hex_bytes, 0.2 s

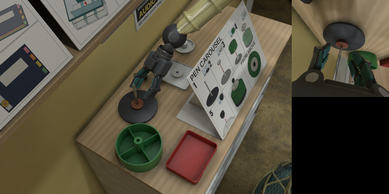R -94 917 683, -55 68 -48, 66 0 -75, 64. Camera 1001, -7 81 58, 100 9 0

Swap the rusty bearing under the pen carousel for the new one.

80A8028FB8008008006CC
